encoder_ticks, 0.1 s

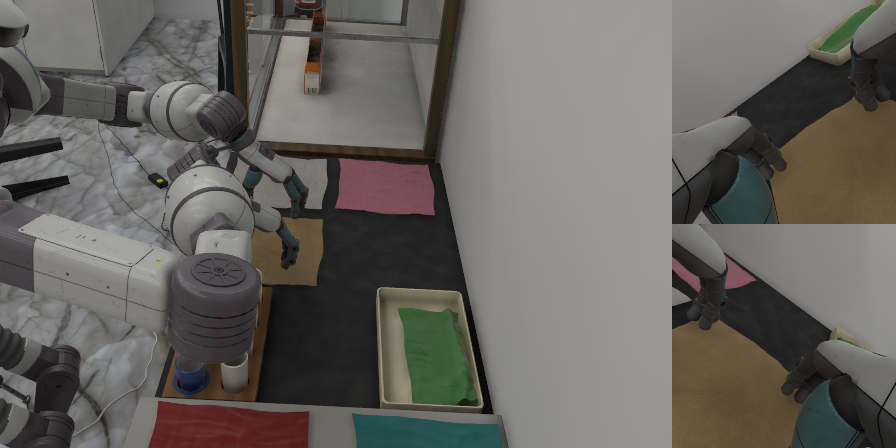R joints 116 35 -99 129 44 -94 106, 605 -14 48, 0 0 -100, 99 -17 0, 88, tips 21 4 154, 30 112 155, 6 112 155. L joints 72 51 -45 126 44 -80 40, 657 164 49, 0 0 -100, -95 31 0, 88, tips 21 -4 154, 30 -112 155, 6 -112 155. Torso joints 386. Base. Camera 483 -1104 927, 21 79 -58, 97 -22 5
3368,2441,922,3518,2544,978,3253,88,21,4,154,30,112,155,6,112,155,2868,2632,1534,3484,2550,1139,2504,88,21,-4,154,30,-112,155,6,-112,155,386,0,0,2048

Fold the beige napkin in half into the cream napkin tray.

3358,2440,912,3515,2527,983,3259,88,21,4,154,30,112,155,6,113,155,2853,2631,1529,3482,2534,1152,2505,88,21,-4,154,30,-112,155,6,-112,155,385,0,0,2048
